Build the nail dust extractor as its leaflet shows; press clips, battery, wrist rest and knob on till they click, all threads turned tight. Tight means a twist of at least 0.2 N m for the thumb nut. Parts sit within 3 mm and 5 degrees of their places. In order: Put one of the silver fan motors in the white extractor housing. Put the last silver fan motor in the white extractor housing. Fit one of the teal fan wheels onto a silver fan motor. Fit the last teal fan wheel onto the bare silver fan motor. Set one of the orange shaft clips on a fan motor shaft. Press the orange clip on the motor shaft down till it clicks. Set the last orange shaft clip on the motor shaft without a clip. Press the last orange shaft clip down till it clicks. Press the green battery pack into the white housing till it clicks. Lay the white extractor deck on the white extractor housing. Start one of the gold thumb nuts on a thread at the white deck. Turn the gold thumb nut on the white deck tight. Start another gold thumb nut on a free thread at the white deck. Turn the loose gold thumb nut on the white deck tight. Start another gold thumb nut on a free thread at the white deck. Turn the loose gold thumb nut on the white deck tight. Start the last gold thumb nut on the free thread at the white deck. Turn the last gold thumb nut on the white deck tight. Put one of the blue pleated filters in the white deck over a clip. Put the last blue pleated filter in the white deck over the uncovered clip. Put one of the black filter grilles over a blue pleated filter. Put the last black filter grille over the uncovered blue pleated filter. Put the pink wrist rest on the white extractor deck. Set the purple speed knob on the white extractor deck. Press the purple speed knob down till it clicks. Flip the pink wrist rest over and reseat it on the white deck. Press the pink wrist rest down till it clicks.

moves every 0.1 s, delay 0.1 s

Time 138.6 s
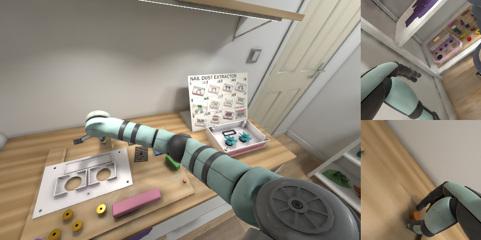C539 R425626354500600500451500587012t513522604i513557606m505537563e510586317 L435714173500600500559500420081t513510603i518411604m503411605e464605128 E463531

Ri501493500
Rt500504500i501493499
Rt500504500i501493499
Rt499500500i501496500
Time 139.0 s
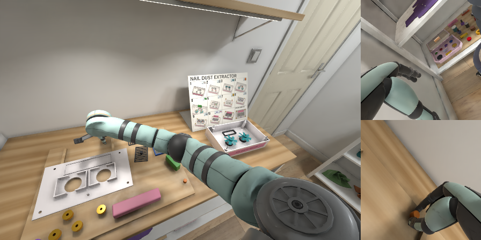C539 R426626354500600500451500587005t513526604i513551606m505537563e511586317 L435714173500600500559500420081t513510603i518411604m503411605e464605127 E463531

R501499499t500503499i500495499m500500499
Rt501508497i501491497m500500497
Rt502511496i502489495
Ri502490496m500500497
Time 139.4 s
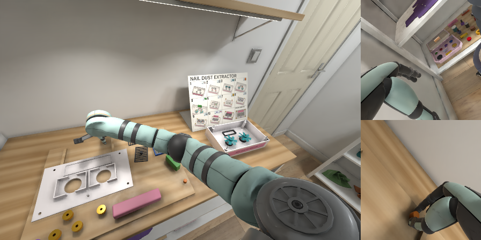C539 R426626354500600500451500587004t512527604i513549606m505537562e511586317 L435714173500600500559500420081t513510603i518411604m503411605e464605127 E463531

Rt502512497i502489497m500500497
Rt501512497
Rm500500497
hold
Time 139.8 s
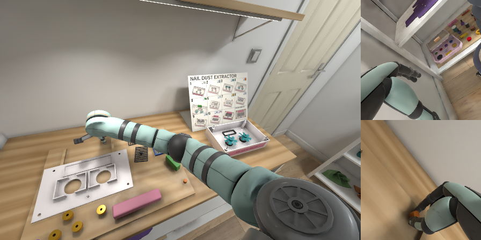C539 R426626353500600500451500587003t513527604i514548606m505537558e511586317 L435714173500600500559500420081t513510603i518411604m503411605e464604127 E463531

R502498500
R506491501t502511497i501489496m500500498
R511483502
R522479504500504500500e518498512
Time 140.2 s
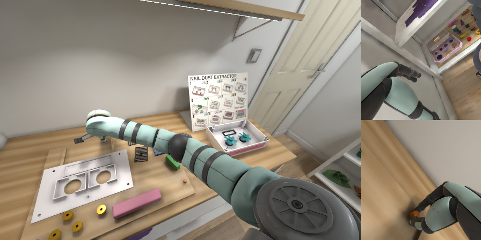C539 R427625353500600500451500587002t512528604i514549606m505537556e512586318 L435714173500600500559500420081t513510603i518411604m503411605e464604127 E463531

R533478505500508500500m500500498e525500513
R541479507500511500500
R545481508500512500500
R547483509500513500500
